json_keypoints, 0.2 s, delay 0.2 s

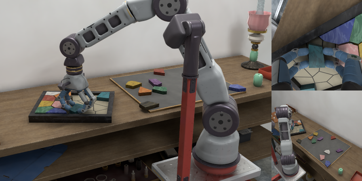R 636 426 23, -1 0 -100, 80 60 -1, 33, tips 19 -26 130, 18 23 131, -18 28 130, -18 -29 131. Camera -587 785 620, 83 -41 -38, -44 -90 1
{"arm": {"points": [636.9, 425.9, 142.9, 614.7, 409.7, 23.1, 657.0, 441.8, 22.7], "thumb": [18.8, -26.3, 130.3], "index": [18.4, 22.8, 130.7], "middle": [-18.4, 28.3, 130.3], "ring": [-18.4, -29.1, 130.6]}}

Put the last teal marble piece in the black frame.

{"arm": {"points": [629.8, 420.3, 146.1, 609.3, 405.9, 23.8, 664.4, 447.0, 29.2], "thumb": [18.9, -33.7, 131.2], "index": [18.4, 33.3, 130.1], "middle": [-18.4, 34.7, 133.9], "ring": [-18.4, -35.4, 134.1]}}
